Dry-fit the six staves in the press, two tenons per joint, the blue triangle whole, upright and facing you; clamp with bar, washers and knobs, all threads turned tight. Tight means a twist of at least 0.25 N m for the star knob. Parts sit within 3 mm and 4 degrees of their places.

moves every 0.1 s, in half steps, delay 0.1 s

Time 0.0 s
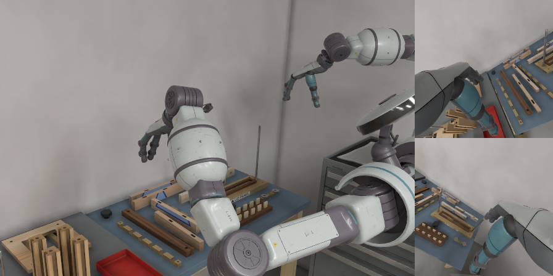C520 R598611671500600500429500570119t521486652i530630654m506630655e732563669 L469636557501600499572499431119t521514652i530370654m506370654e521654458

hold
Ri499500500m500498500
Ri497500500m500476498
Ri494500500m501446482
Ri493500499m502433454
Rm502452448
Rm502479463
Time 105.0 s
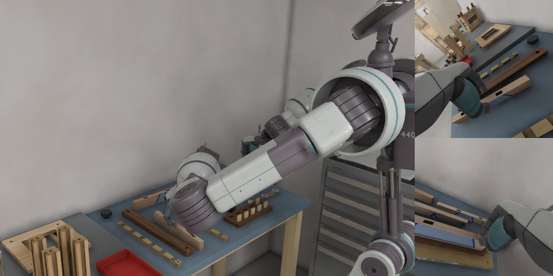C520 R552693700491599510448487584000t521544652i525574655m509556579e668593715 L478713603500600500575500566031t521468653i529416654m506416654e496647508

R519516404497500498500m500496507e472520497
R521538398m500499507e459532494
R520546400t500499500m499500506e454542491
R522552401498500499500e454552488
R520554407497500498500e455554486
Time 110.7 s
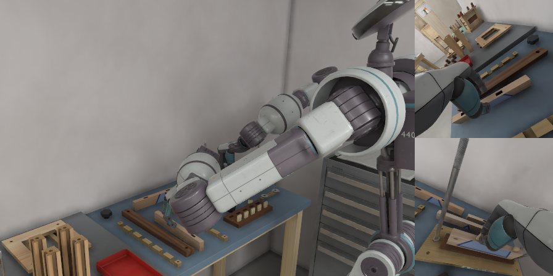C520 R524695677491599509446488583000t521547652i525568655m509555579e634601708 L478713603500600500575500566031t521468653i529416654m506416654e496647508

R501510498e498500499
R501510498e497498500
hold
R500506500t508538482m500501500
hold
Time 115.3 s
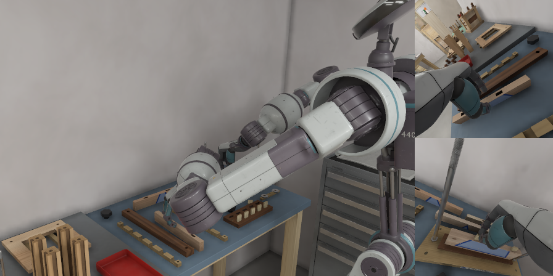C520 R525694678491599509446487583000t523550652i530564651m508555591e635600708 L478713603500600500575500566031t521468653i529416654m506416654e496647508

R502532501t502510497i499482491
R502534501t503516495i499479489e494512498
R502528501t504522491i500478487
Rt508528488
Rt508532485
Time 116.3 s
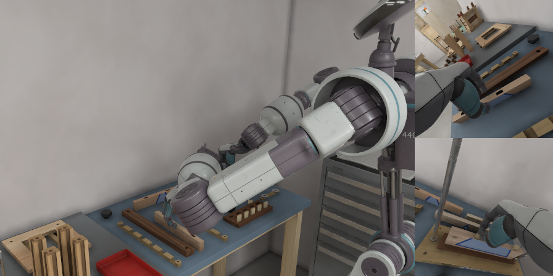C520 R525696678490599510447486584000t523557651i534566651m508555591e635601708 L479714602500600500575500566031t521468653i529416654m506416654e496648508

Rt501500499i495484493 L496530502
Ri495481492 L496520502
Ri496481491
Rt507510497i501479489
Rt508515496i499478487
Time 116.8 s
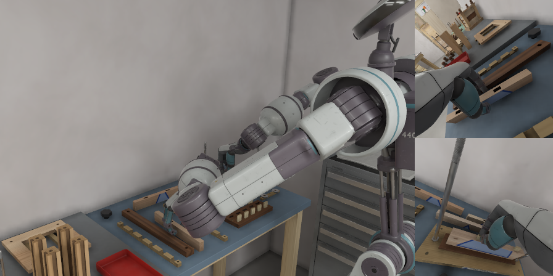C520 R525696678490599510447486583000t519550651i530562650m508555591e635602708 L478720602500600500575500566031t521468653i529416654m506416654e498650508

Ri494479486
Ri500478486
L496500505
L495500506
hold
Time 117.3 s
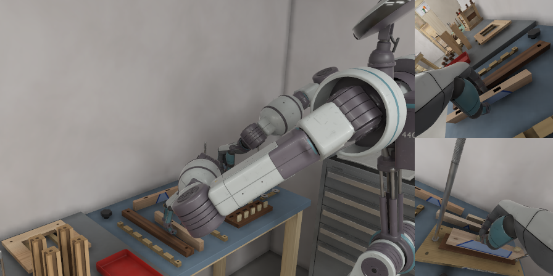C520 R524696677490599510446487583000t518550652i528562650m508555591e635601708 L478719602500600500575500566031t521468653i529416654m506416654e498650508

hold
hold
Rt505508498i501497499 Lt500498500i500503500m500503500
Rt500499500i500501500 Lt500494500i500506500m500506500
Ri500501500 Lt500491500i501509500m500509500
Rt500497500i500501500 Lt500492500i501504500m500505500
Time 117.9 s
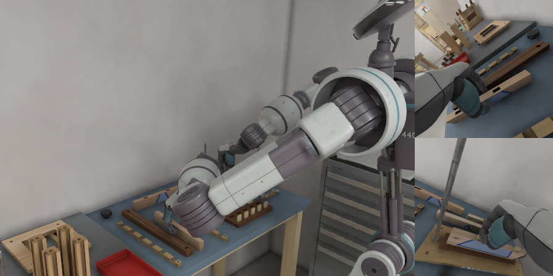C520 R525696677490599510446487583000t518551652i528564651m508555591e635602708 L478719602500600500575500566026t521466653i529419654m506419654e497650508

Lt500498500i500505500m500504500
Rt501502499i500498499 Lt501497499i500503499m500501499
Rt501501500i499499499 Lt502485495i499511496m500505497
Rt501501499 Lt503473490i499517493m500508496
Ri499498498 Lt503471489i499518493m500509496
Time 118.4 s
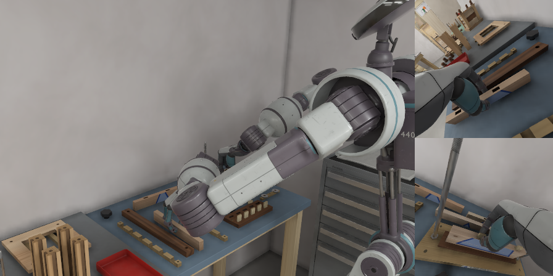C520 R525699678491599509446487583000t517545652i528568651m508555591e635603708 L478719603500600500575500566015t521460653i530425654m506425654e497650509

Rt501502499i500497498 Li500519493m500510497
hold
R501500498 L501502498
R501494498t502503499 L501498498t504472489
R501490498 L501496498
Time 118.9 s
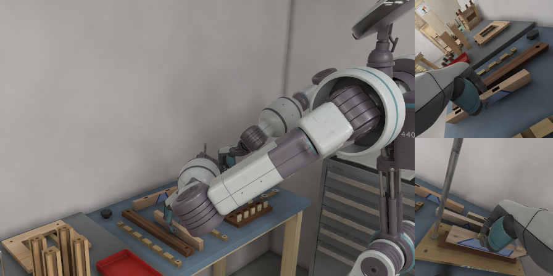C520 R525699678491599509446487583000t517544652i527568650m508555591e635602708 L478719603500600500575500566013t521459652i530426654m505426654e497649508

R500490500t501504499 L501494498
R500494500i501497499 L501492498t503474490i499518493m501509496
R500496500i501497500 L501482498
Rt501504500 L503472500
R501496498t501505499i501496499 L506462499t503475491i499517494e488482499
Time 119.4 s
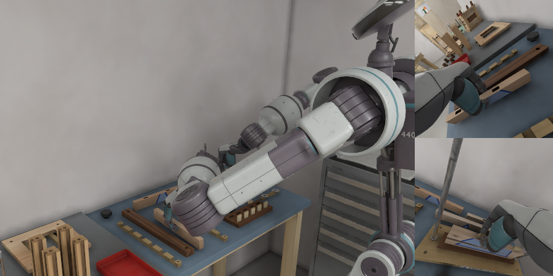C520 R525696678491599509446487584000t518544652i527568651m508555591e635601708 L478716603500600500575500566013t521459652i530426654m506425654e497649508

R504486498 L510452500500504500500e476458499
R518476496 L521442498500508500500e463436500
R540472493498498499500i500496498 L541438496498514499500e458426499
R570482487495498496500e552482517 L564442491498522499500e464432495
R594490488495500496500e571484518 L586444492498530499500t502476492i500516494e471438496
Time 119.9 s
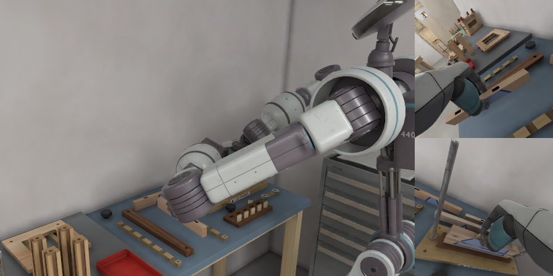C520 R529692677492599509446488583000t518545652i528568651m508555591e639599710 L482703602499600500579500561013t521459652i529426654m506426654e490637507

R609496484495500496500t501498500i499501501e582490517 L599446492500534497500e476442502
R616502482494498495500t502492502i498509504m500500501e589496514 L603450490500534497500e476444509
R613504482495498494500t502491502i496511504e592496511 L599454494498534499500e478448523
R613504482495498494500i497509503e592494507 L594458505498534499500t502477492m501508497e481454538
R613502482t501496501i498505502e596494502 L588466526498534499500t502478492e482452564
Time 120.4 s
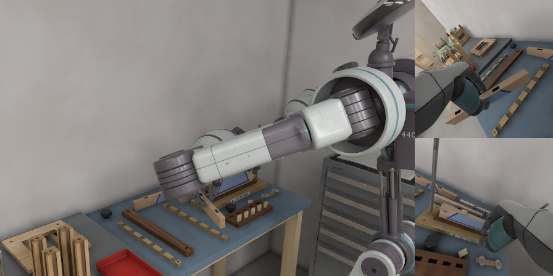C520 R557690673495600505445493583001t520542653i526572653m508555592e660596714 L507689600499600501593501536013t521459652i529426654m506426654e483622509

R615504484495500494500t501498500i499502501e601496498 L582480551498536496500i501515494e482444594
R612502484495500494500e602494494 L574488575498536499500e486432619
R608504486495498494500e601494488 L568496589498534499500e496440625
R590502487i499501500e587494488 L565498594498534499500e509468614
R563502490497500498500e563496490 L563500592500534497500t502476491i499515494m500509496e517492600
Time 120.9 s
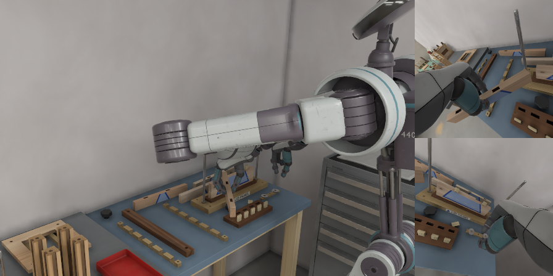C520 R586690669498600501444498583007t521538653i524577655m508555592e687595713 L527684614499600500600501506013t521459652i531426654m507425654e480607534

R535500494497500498500 L559500592501534498500e519498592
R512500497 L555500594501534498500e522494587
L542498597500536500500e522488574
L524498601501536498500e520484557
L504500605501534498500t503475491i499516494e513480542
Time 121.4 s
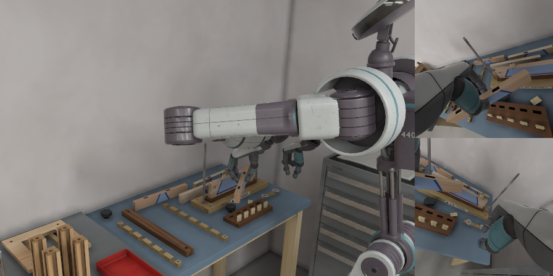C520 R595690667500600500443500582007t521539653i523578655m508555592e696594712 L541684639499600499597500474013t521459652i530426654m506425654e485605558

L485498606503534500500e509484532
R500500500 L476496609503534500500e507496520
L473498610503534500500e508498519
L472496607504534498500e510490523
L474498601504532498500e509486524
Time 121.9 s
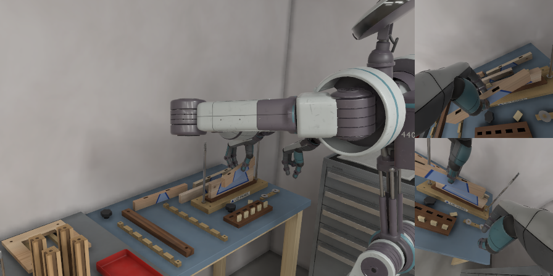C520 R595691667500600500443500582007t521539653i523578655m508555592e696594711 L539684667500600498584500446013t521459652i530426654m506425654e488602568

L479500584503528500500e508492523
L484498561503520500500e506496515
L489496534503512500500e504498505
L493496512e501500498
Le500502497
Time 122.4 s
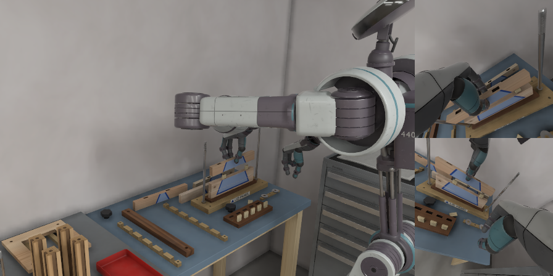C520 R595691668500600499443500582007t521539653i523578655m508555592e696594711 L534684686500600499571499429013t521459652i530426654m506425654e491599575

L498502499
hold
L500504500502500501500
L503508500503500502500
L504518498505500504500
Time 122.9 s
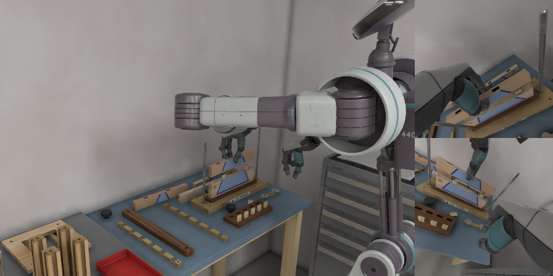C520 R595691667500600499443500582007t521539653i523578655m508555592e696594711 L534684686500600500570500429013t521459652i530426654m506425654e491599574

L505526496504500505500
L504528498504500505500
L503526500
L500526500e503510502
L497526500e502510504
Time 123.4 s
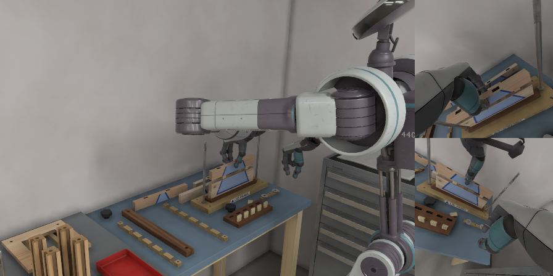C520 R595691667500600499443500582007t521539653i523578655m508555592e696594711 L535690686496600503570505429013t521459652i530426654m506425654e492604574

L497522500e503510502
L500520500
L500510500
hold
hold
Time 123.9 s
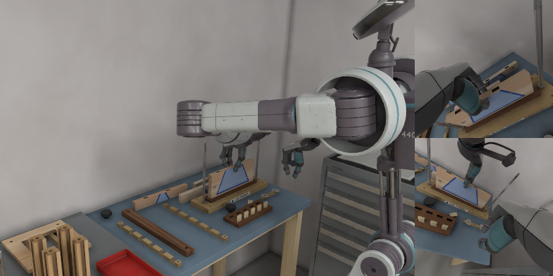C520 R595691667500600500443500582007t521539653i523578655m508555592e696594711 L534694686496600503570505429013t521459652i530426654m506425654e492605575

hold
R497500500 Lt502481494i500513496m500507497
R496500499 L500506500t501493498i500504499m500503499
R494500498 L500502500t500501500i500499500m500499500
R492500497 L500496500
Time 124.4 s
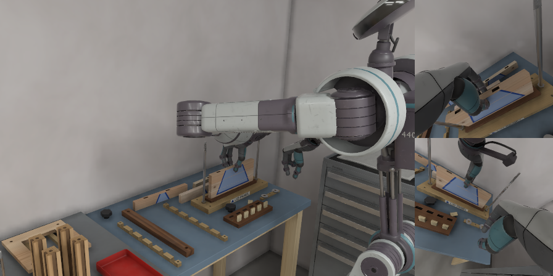C520 R595691667500600499443500582007t521539653i523578655m508555592e696594712 L535694686496600503570505429014t521459652i530425654m506425654e492606575

R491502496 L500478500i500499500m500499500
R489502492 L500460497500502500500t500500499m500499500
R481504486502502501500 L500450480500506500500t500502500i500497500m500497500e484464481
R472508477 L501454458500510500500t500506500i500494500m500493500e475462464
R458512466502500501500 L499470432500514500500t500506501i500494500e467472440
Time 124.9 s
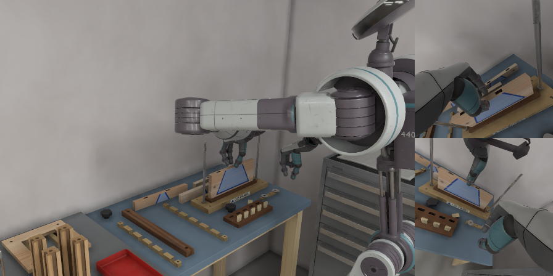C520 R592691665499600500444500583007t521539653i523578655m508555592e691595712 L535688685496600503569505428018t521461652i530423654m506423654e490602573

R446516459503500502500 L497486410498520499500e461480418
R432518451503502502500 L492496401497524498500i500498500e460482403
R425520444503502502500 L483500400497524498500e463482392
R420520440503502502500 L465502404498524499500t501501500e468478383
R418522436503502502500 L448502409498526499500e471474376
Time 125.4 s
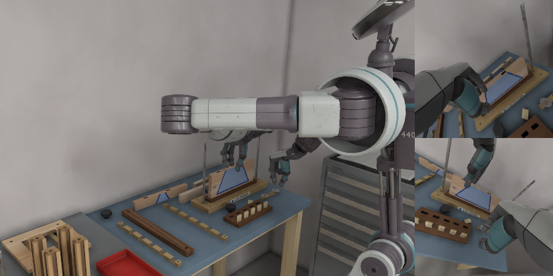C520 R577696654498600502445497583007t521539653i523578655m508555592e665604713 L534683663497600503555504417030t521467653i530417654m506417654e481596551

R416522435503502502500 L435502414497526498500e476470372
R415524434505502504500 L430502417497524498500e483470372
R412522437 L426500419497524498500e492466374
R417524438502500504500 L427500418498524499500e500464380
R422524441504502505500 L427500420498524499500
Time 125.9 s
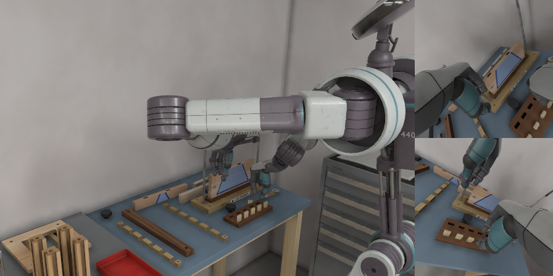C520 R555701637496600505446493584007t521538653i523578655m508555592e633616704 L518683640498600502535503406031t522468653i530417654m506417654e476588519

R432532444e418542449 L430502427497524498500
R447538460e440534457 L428508453497526498500
R465546476502500501500e465530466 L428516483498526499500
R484552491e487530478 L432526521497522500500e498484523
R496550499500500503500e498526486 L439528544497520500500e493498550
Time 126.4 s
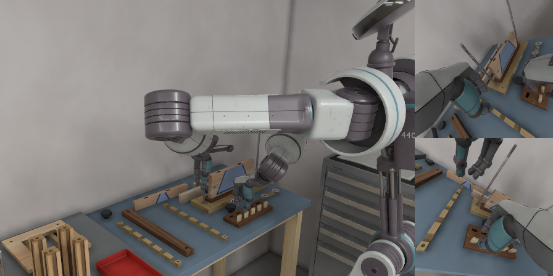C520 R539710625494600507447491585007t521538653i523578655m508555592e615626692 L499685625500600501512501401031t522468653i530417654m506417654e478579499

R502540501e503520492 L458526543497516500500e494508548
R502524501e502512497 L469514532500510500500e497514528
R500508500 L485506514e499514512
hold
hold
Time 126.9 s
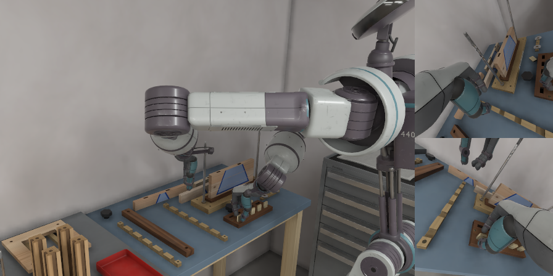C520 R538719625493599508448490585007t521538653i523578655m508555592e614630690 L489691633500600500500500400031t522468653i530417654m506416654e477581508

hold
hold
R500502500
R500502500 L501500498
L502500497
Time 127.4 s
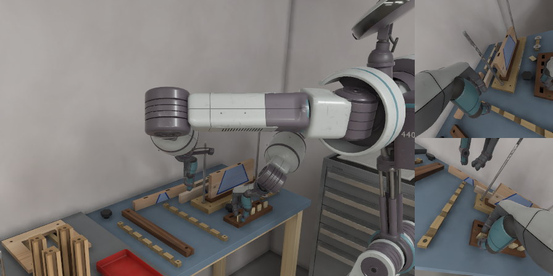C520 R538719625493599508448490584007t521538653i523578655m508555592e614630690 L489691633500600500501500400031t522468653i530417654m506416654e477581508

hold
hold
hold
Rt500503500i500497500
Rt500504500i500495500
hold
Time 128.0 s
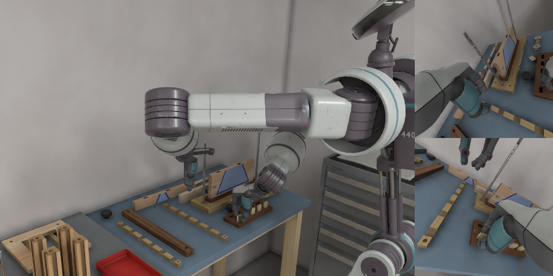C520 R538719625493599508447490584007t521539653i523578655m508555592e614630690 L489691633500600500501500400031t522468653i530417654m506416654e477581507

Rt500504500i501495500
Rt500503500i501495500
Rt500503500i501495500
Rt500504500i500495500
Rt501506498i501493497
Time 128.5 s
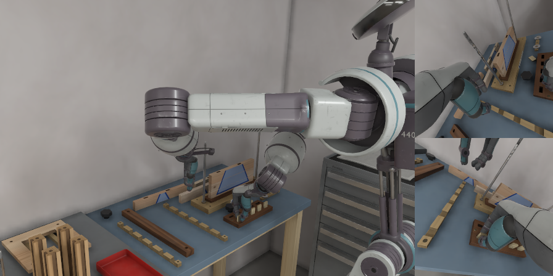C520 R538719625493599508447490584000t521544653i525570655m508555592e614630690 L489691633500600500501500400031t522468653i530417654m506416654e477581507

Rt503521492i504478491m500500497
Rt505534484i507466482m500500496
R500496500t505538481i507463479
R500488500t505537482i507462479m500500496
R498470503m500500496
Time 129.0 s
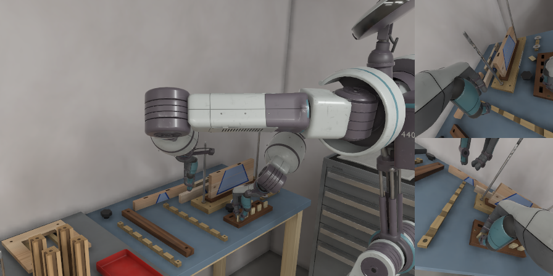C520 R538719625493599508447490584000t521547652i525568655m508555589e614630690 L489691633500600500501500400031t522468653i530417654m506416654e477581507

R495450506e500472513
R491434518m501500496e503458520
R484426538e511446528
R477428558m500500496e521442536
R469432574e528438536
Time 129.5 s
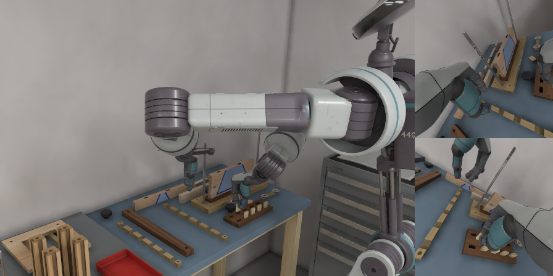C520 R536705629493599508447490584000t521547652i525568655m509555583e616622694 L489691633500600500501500400031t522468653i530417654m506416654e477581507

R465434584t507536482m500501497e532438537
R464434588e535438534
R465438586e534442531
R465440586e535446526
R464450585499500502500e532454521
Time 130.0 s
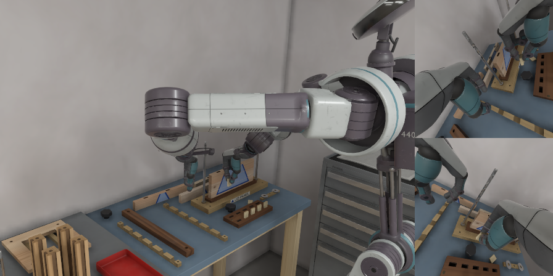C520 R528688650493599508448490585000t521548652i525568655m509556579e623606703 L489691633500600500501500400031t522468653i530417654m506416654e477581507

R465466586e530466517
R468482576e522480511
R477492558e514488508
R486498532
hold
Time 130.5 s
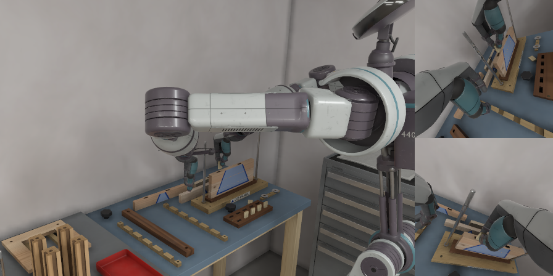C520 R519680670493600507448491585000t521548652i525568655m509556579e630598707 L489691633500600500501500400031t522468653i530417654m506416654e477581507

R499498502 L500498500
hold
hold
R498514499506498499500
R498524496510498500500
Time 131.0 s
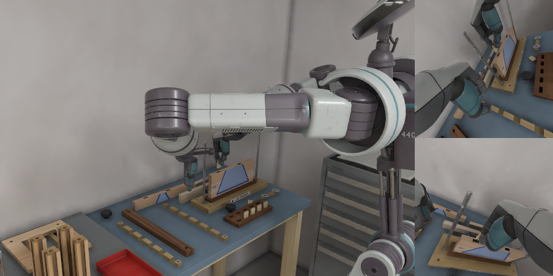C520 R518680671493599507448490585000t521548652i525568655m509556579e630598707 L489691633500600500501500400031t522468653i530417654m506416654e477581507

R498520496
R498506499504500501500
R500498500
hold
hold
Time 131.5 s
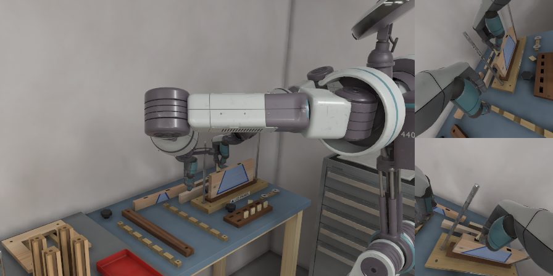C520 R518683671492599512447486583000t521548652i525568655m509556579e628600706 L489691633500600500501500400031t522468653i530417654m506416654e477581507

hold
R498504499497500500500
R500508500496500499500
R502510501
R500510500
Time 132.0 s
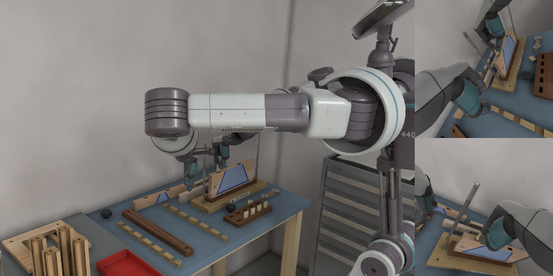C520 R518684671493599510447487584000t521548652i525568655m509556579e628600706 L489691633500600500501500400031t522468653i530417654m506416654e477581507

R500510500
R500508500
R500510500
R500514500
hold
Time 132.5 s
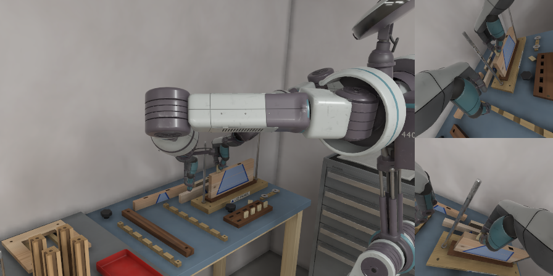C520 R518686671492599511447487584000t521548652i525568655m509556579e628602706 L489691632500600500501500400031t522468653i530417654m506416654e477581507

Rt508535483m500500499
hold
hold
R501514498e497500498
R501520498
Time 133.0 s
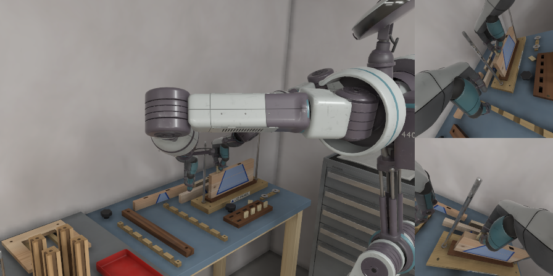C520 R518686671492599510447487584000t521548652i525568655m509556578e628602706 L489691632500600500501500400031t522468653i530417654m506416654e477581507

R500524500
R502528501
R500516503
R502512501
R503516500
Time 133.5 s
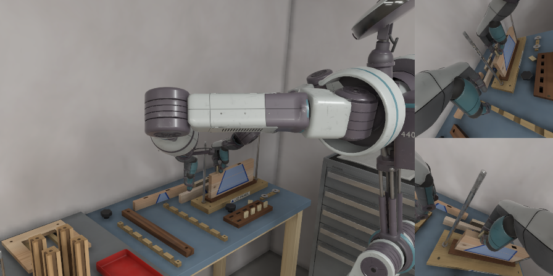C520 R518689671492599510447487584000t518548651i525568655m509556578e628603705 L489691633500600500501500400031t522468653i530417654m506416654e477581507

R504518501t512535483
hold
hold
Rt508535483
hold
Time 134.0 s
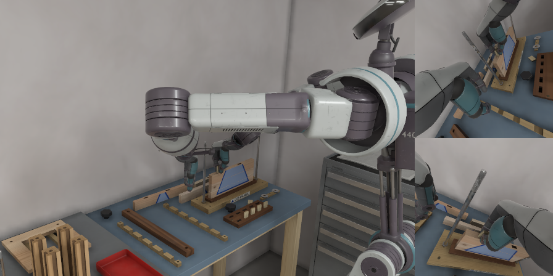C520 R518689671492599510447487584000t518548651i525568655m509556578e628603705 L490691632500600500501500400031t522468653i530417654m506416654e477581507

Rt506527489i506470486
R503514502t502509497i502489496
R502512504t501500500i501500500
R502508504t500499500i500501500
R503504502t501499500
R502498501t501499500i500500499
R502492501t501497500i500501499
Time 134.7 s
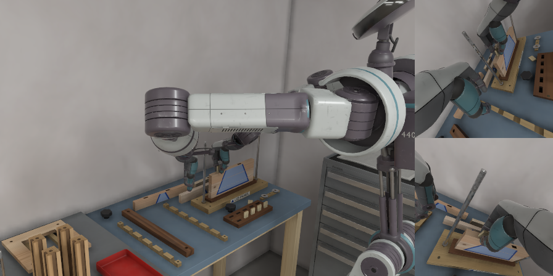C520 R518689671493599510447487584000t518546652i525571655m509556578e628604705 L489691633500600500501500400031t522468653i530417654m506416654e477581507

R502476501t501494500i499505499m500498503e500482503
R500462500t503493501i499506500m500499505e501472506
R500460500t502496501i499504500m500499510e502474504
R500472500e502484504
R500486500t501500501m500500504
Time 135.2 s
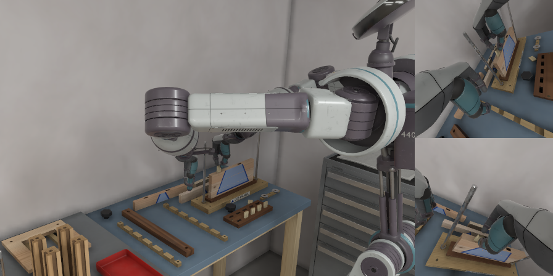C520 R518682671492599511447487584005t521540652i524577654m509554586e629599706 L489690633500600500501500400031t522468653i530417654m506416654e477581507

Ri500500501m499500503
Rm499500503
hold
Rt501510499i504496499m500500502
Rt503518497i506481494
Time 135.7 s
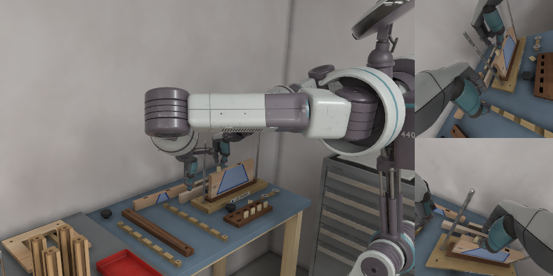C520 R518681671493599510447487584005t521540653i524577655m508554591e629598707 L489690633500600500501500400031t522468653i530417654m506416654e477581507

Ri505482493
Ri502486494
Rt501506498
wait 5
R502504501
R506510502
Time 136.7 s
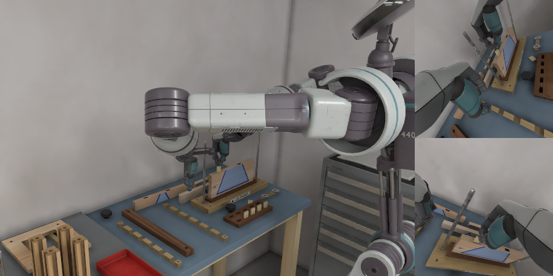C520 R518681671493599510447487584000t523551652i530565652m508554592e629598707 L489691633500600500501500400031t522468653i530417654m506416654e477581507

R506520502
R502524501
R499526502
R499532502t501509497i499488494
R500540500t503515494i499483490e495516496
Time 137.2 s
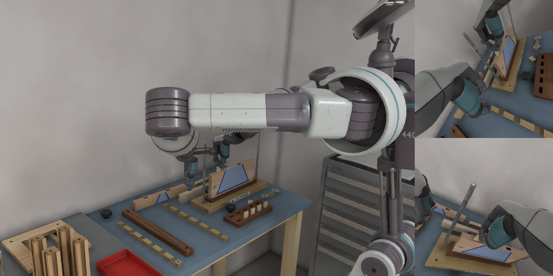C520 R519683672492599511447487584000t523551652i530564651m508554592e629600706 L490690632500600500501500400031t522468653i530417654m506416654e477581507

R502546501t504520492i499478487e495518496
R500542503t506525490e497516498
Rt508528488i501478487
Rt510530486
hold
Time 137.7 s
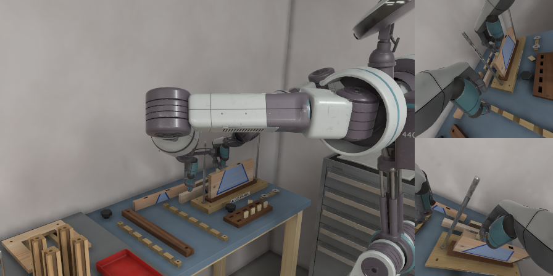C520 R518686672491599511447486584000t522556650i531566651m508554592e629601706 L490691632500600500501500400031t522468653i530417654m506416654e477581508

hold
R502524501t502500500i499493498
R502520501t500496500i499501500
R502516501t499492501i500508503
R500510503t500494500i500509503
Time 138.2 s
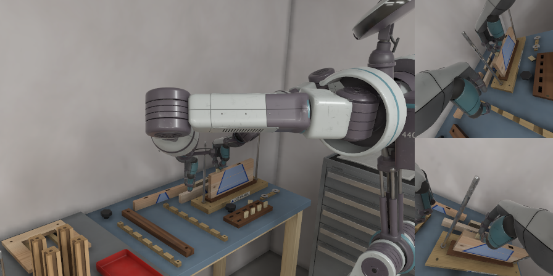C520 R519686671491599511447486584000t521552651i532566650m508554592e629602706 L490691632500600500501500400031t522468653i530417654m506416654e477582507

R499502502t500496500
R497490500500500500500i499502500
Rt501498500i498501500
R504498498i498500500
R503494500t501499501
